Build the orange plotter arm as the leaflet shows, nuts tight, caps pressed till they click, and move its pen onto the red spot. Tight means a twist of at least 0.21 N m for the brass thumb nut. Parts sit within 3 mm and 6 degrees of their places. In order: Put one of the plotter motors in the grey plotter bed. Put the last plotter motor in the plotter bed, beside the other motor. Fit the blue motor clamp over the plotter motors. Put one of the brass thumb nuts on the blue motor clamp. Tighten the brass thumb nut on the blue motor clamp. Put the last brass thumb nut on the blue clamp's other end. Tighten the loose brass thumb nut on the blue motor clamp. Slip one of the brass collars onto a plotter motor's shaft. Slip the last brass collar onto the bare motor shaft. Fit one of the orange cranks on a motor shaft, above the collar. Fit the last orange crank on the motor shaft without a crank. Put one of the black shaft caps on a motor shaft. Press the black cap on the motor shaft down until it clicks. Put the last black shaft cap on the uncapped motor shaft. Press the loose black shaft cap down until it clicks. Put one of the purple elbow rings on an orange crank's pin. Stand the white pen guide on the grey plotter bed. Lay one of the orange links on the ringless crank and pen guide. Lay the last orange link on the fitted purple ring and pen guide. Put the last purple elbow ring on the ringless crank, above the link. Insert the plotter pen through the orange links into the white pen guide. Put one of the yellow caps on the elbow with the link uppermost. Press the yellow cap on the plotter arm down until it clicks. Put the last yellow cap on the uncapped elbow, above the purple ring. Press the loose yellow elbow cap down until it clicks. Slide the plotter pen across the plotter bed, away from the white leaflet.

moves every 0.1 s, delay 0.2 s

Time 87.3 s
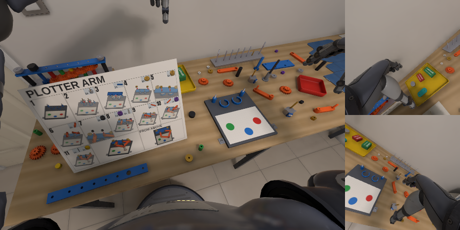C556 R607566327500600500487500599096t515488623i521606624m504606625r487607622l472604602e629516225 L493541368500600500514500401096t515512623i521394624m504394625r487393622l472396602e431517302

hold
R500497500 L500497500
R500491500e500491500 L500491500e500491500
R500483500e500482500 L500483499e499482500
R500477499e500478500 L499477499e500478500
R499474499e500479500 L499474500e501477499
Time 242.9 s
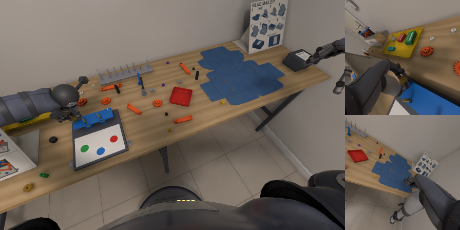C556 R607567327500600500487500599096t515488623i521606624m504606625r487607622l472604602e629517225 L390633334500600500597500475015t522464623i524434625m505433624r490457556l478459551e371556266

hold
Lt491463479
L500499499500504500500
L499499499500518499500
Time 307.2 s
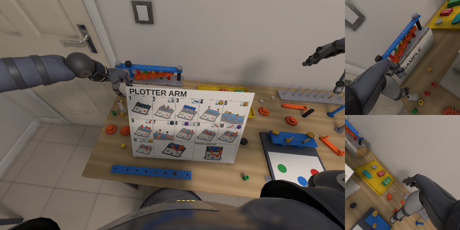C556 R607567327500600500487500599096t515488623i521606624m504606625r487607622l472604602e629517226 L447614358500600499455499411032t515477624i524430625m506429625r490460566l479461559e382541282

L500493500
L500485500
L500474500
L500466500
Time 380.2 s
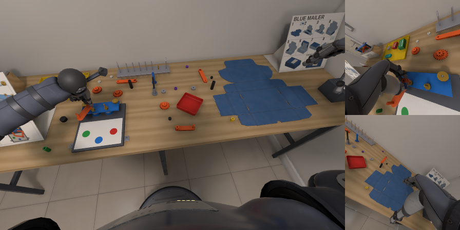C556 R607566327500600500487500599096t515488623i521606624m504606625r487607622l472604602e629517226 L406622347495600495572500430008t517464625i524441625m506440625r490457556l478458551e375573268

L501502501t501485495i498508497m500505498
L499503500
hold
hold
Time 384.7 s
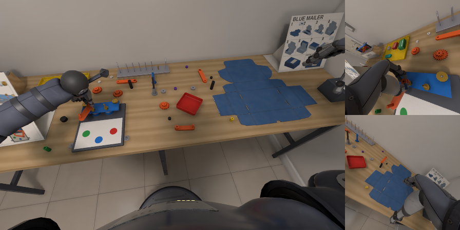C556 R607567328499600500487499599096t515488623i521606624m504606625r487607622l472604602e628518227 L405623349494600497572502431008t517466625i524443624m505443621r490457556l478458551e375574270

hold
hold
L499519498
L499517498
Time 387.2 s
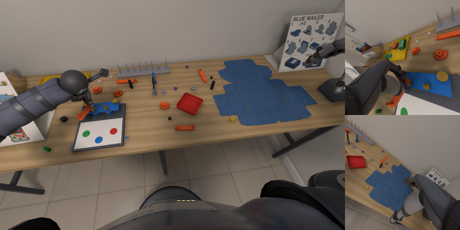C556 R607566328500600500487500599096t515488623i521606624m504606625r487607622l472604602e629517226 L405623348494600496572502431008t516466625i523443625m506442622r490457556l478458551e375573269

L499517498
L500519498498499499500
L500520499
L500521499
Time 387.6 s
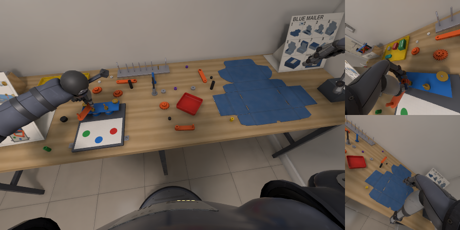C556 R607567328499600500487499599096t515488623i521606624m504606625r487607622l472604602e628518227 L405623349493600497571502430008t516466625i524443624m506443622r490457556l478458551e375574269

hold
L499521499
hold
hold
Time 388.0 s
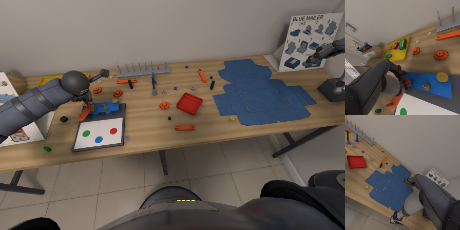C556 R607566328499600501487499599096t515488623i521606624m504606625r487607622l472604602e628518227 L405623349494600497572503431009t516467625i523444624m506443621r490457556l478458551e375574270

L499520498
L499518498
L499516499
L499513499
L499510498
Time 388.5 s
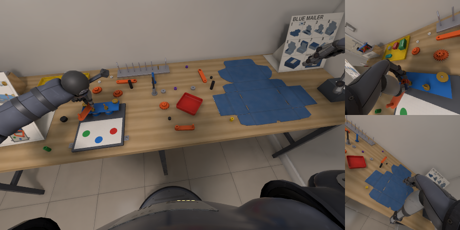C556 R607566328499600500487499599096t515488623i521606624m504606625r487607622l472604602e628518227 L405623349494600497572503431009t516467625i523444624m506443621r490457556l478458551e375574270

L500508499
L500506499
L500503499
L499502500
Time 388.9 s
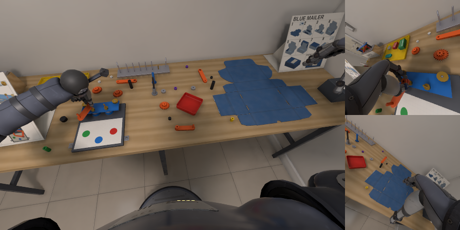C556 R607566327500600500487500599096t515488623i521606624m504606625r487607622l472604602e629517226 L406623348494600496572501431009t516466625i524443624m506442622r490457556l478458551e376573269

L499502500
hold
L500502500
hold
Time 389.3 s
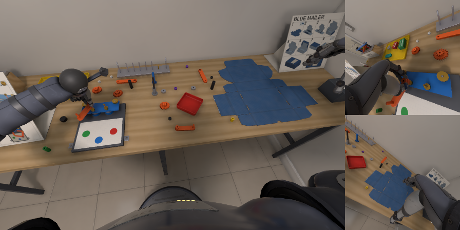C556 R607566327500600500487500599096t515488623i521606624m504606625r487607622l472604602e629517226 L406623348494600495572501431008t516465624i524442625m506441624r490457556l478458551e376573269

Lt501485495i498507497m500506498
hold
L500500500
L499498500
L499494500
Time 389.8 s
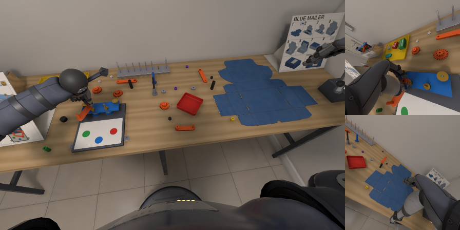C556 R607566327500600500487500599096t515488623i521606624m504606625r487607622l472604602e629517226 L406623347495600495572500431008t516465624i523442625m506442624r490457556l478458551e376573269

L498491500
L498492499
L499494499
L499497500
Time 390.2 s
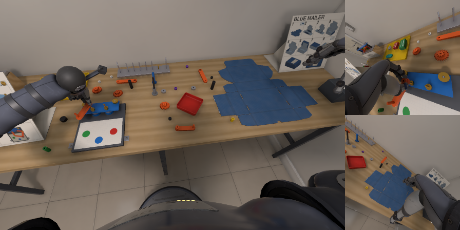C556 R607566327500600500487500599096t515488623i521606624m504606625r487607622l472604602e629517226 L405620347495600495572500431008t516465624i523441625m506441624r490457556l478458551e375572269

hold
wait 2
Li499507498m500507497
hold
hold
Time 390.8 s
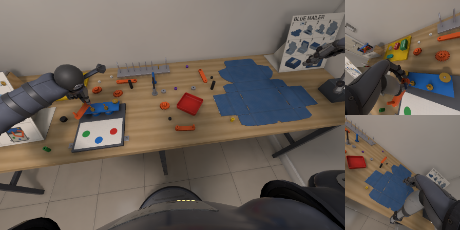C556 R607566327500600500487500599096t515488623i521606624m504606625r487607622l472604602e629517226 L405619347495600495572500431008t516465624i523441625m506441624r490457556l478458551e375571268

hold
L499503501498500500500
L499506501497499500500t501486496m499508496
L499508501498498500500
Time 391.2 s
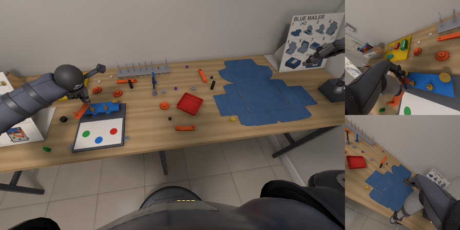C556 R607566327500600500487500599096t515488623i521606624m504606625r487607622l472604602e629517226 L405619347495600495572500431008t516465624i524442625m506441624r490457556l478458551e375571268

L499508500498499500500
L499505500
L499502501
L500501500
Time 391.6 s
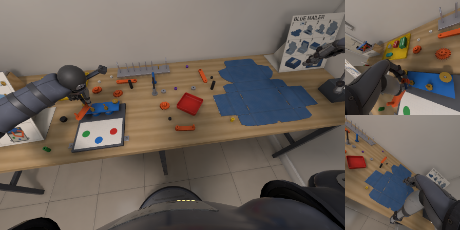C556 R607566327500600500487500599096t515488623i521606624m504606625r487607622l472604602e629517225 L404622347495599491573498432008t516465625i524442625m505442623r490457556l478458551e376572270

L500501499e501504499
hold
L501501499
hold
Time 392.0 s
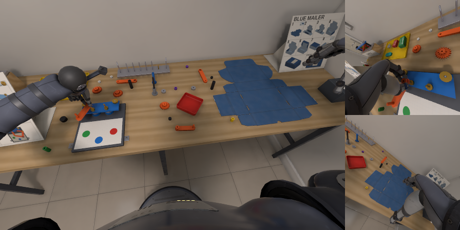C556 R607566327500600500487500599096t515488623i521606624m504606625r487607622l472604602e629517226 L404623347495599491573497432008t516465625i524442625m505442623r490457556l478458551e376573269

L501501500
L500501501
hold
L499500500
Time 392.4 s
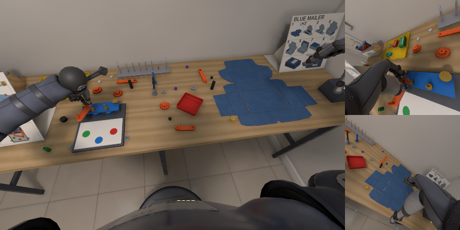C556 R607567327500600500487500599096t515488623i521606624m504606625r487607622l472604602e629517226 L404623347495599491573498432008t516465625i524442625m505442623r490457556l478458551e377574269

L499500500
L499501500
L500501500
hold
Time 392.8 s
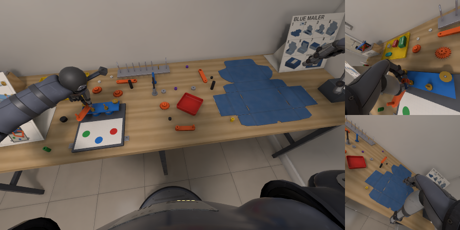C556 R607567327500600500487500599096t515488623i521606624m504606625r487607622l472604602e629517226 L404623348495599491573497432008t516465625i524442625m505442623r490457556l478458551e377574269

hold
L500504499
L500507499
L500510500
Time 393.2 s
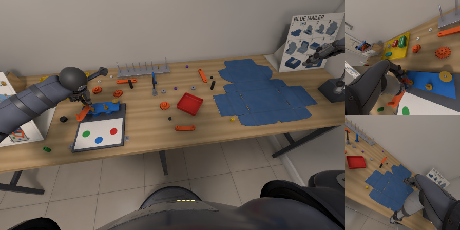C556 R607567327500600500487500599096t515488623i521606624m504606625r487607622l472604602e629517226 L404624348495599491573498432008t516465625i524442625m505442623r490457556l478458551e377574269

L500512500
L500510500
L500506500
hold
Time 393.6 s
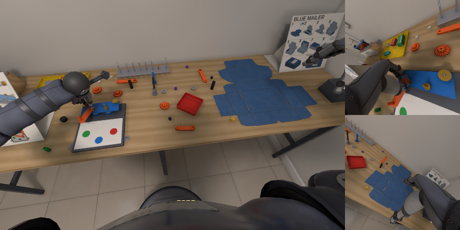C556 R607566327500600500487500599096t515488623i521606624m504606625r487607622l472604602e629517226 L404628347495599491573497432008t516465625i524442625m505442623r490457556l478458551e377575269

hold
Lt500489497i499505499m500506498
Lt500496499i500502499m500502499
Lt500501500i500499500m500499500
Lt500502500i500498500m500498500
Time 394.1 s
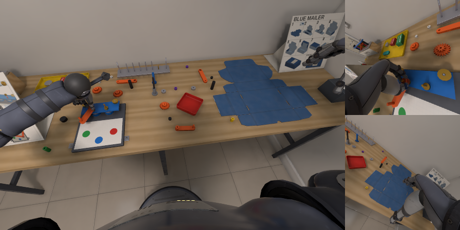C556 R607567327500600500487500599096t515488623i521606624m504606625r487607622l472604602e629517226 L404629348495599491573498432008t516465625i524442625m505442623r490457556l478458551e377576269

Lt500503500i500496500m500497500
Lt500504500i500496500m500496500
Lt499510499i500491500m500490501r500501502l501502502
Lt499507499i500494500m501492501r500502506l500501503
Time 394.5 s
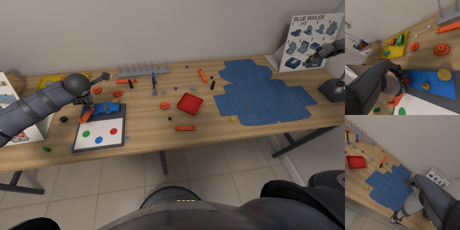C556 R607567327500600500487500599096t515488623i521606624m504606625r487607622l472604602e629517226 L404629347495599491573497432014t516468625i524439625m505439623r490457556l478458551e377576269

Lm501496501r500500505l501502506
Lt499500500m501500501r500501503l500501504
Lt500499500r500500502
L500498500r500500502l500500502
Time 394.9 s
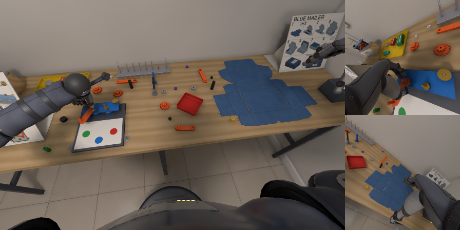C556 R607567327500600500487500599096t515488623i521606624m504606625r487607622l472604602e629517226 L404629347495599491573497432029t515476624i524432625m506431625r490459561l479460556e377576269

L500496500501500500500r500500502
L500491500502500499500r500500502
L500485499503500498500r500500502l500500501
L500481499504500498500r500500502
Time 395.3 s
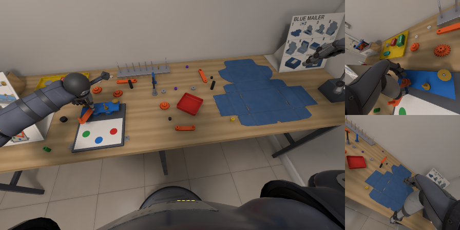C556 R607567327500600500487500599096t515488623i521606624m504606625r487607622l472604602e629517226 L404628347495600492573498432028t515475624i524432625m506432625r490459564l478460558e377576269

L499481499505499497500r500501501l500500501
L499485499504499497500r500501501
L500490499502500499500
L500494500
